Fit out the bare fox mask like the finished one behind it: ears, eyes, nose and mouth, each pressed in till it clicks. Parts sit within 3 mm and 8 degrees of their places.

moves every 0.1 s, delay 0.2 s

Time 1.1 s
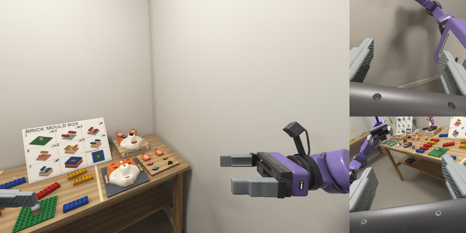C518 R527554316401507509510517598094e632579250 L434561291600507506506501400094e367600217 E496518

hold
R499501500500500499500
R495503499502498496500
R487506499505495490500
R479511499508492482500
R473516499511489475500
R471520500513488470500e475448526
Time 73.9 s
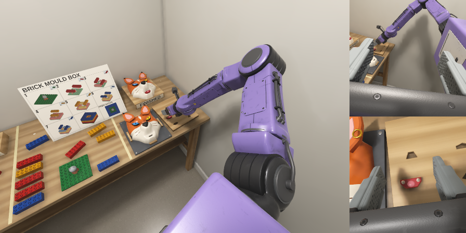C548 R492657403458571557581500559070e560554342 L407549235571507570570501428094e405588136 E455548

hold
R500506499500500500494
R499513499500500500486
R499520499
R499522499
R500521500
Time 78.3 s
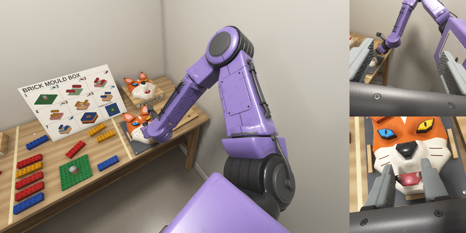C548 R467651364463571560585500553039e534543340 L407549236571507570570501428094e405588136 E455548

R502517500
R501519500
R501518500
R501514500
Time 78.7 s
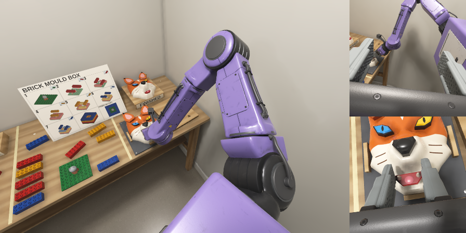C548 R467655364463571560585500552039e533545341 L407549235571507570570501428094e405588136 E455548

R501511500
R500509499e495507502
R500510499e494507502
R500511500e494508502
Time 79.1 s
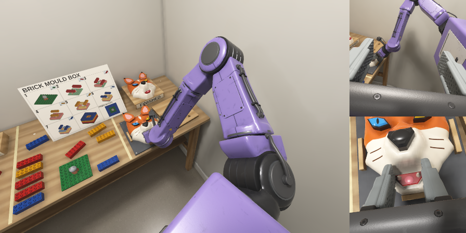C548 R467659364463571561585499552039e531549342 L407549235571507570570501428094e405588136 E455548

R500512500e494509502
R501515500499500500500e494510502
R501517500e494509502
Re496509502
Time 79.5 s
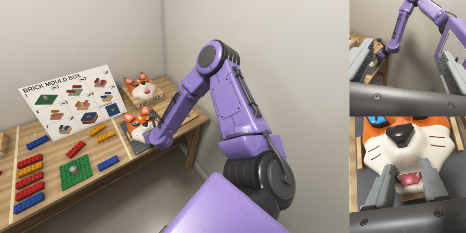C548 R467661365463569562586499552039e529551344 L407549236571507570570501428094e405588137 E455548

R500512500
R500506500
R500501500
R500498500
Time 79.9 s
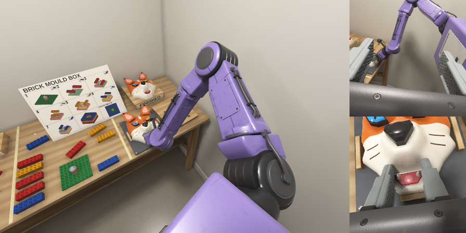C548 R467662365463569562586500552039e528552344 L407549236571507570570501428094e405589136 E455548

R500495500
R500493500
hold
hold
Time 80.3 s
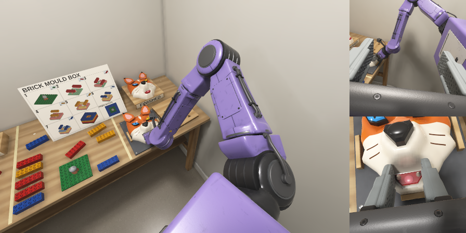C549 R468661364463571560585500552039e529551343 L407549235571507570570501428094e405588135 E455548

hold
R501500499
R501503499
hold
R500503499500500500510
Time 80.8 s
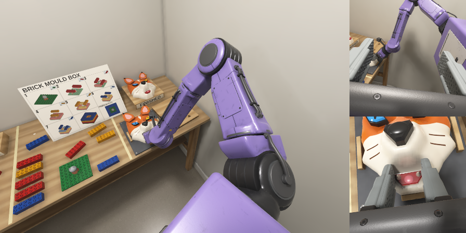C549 R467661364463571560585500552039e530550342 L407549235571507570570501428094e405588135 E455548

R500501500
hold
R500500500
hold
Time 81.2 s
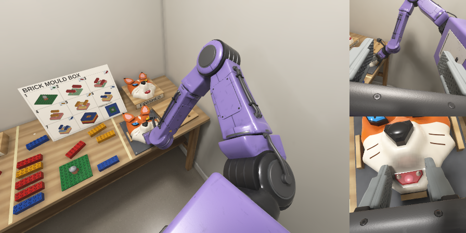C548 R467662364463571560585500552049e529551343 L407549235571507570570501428094e405588136 E455548

hold
R500493500
R501485501
R503473503
R508464507500500500540
R517460516500500500540e533469487
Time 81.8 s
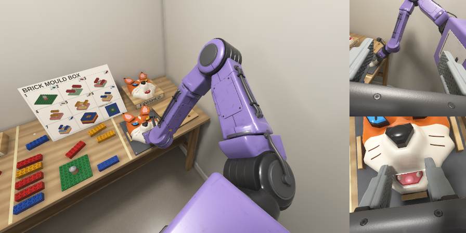C549 R467660364463571560585500552049e530549342 L407549235571507570570501428094e405588135 E455548

R526459525501500500540
R533463533
R537467536
R537471536
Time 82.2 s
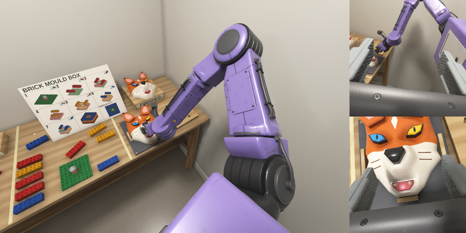C548 R472648369463571560585500552094e541540339 L407549235571507570570501428094e405588136 E455548

R534475533
R527481527e522486485
R520487520
R512492512
